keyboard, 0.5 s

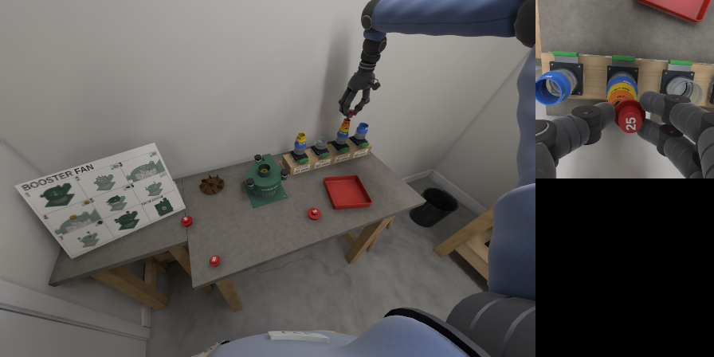R 381 457 848, -1 100 0, -93 -1 -36, 21, tips 0 -20 176, 15 23 178, -15 23 178. Base. Camera 1536, 0 73 69, 100 0 0

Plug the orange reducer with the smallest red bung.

> d1 f12 w15 x15
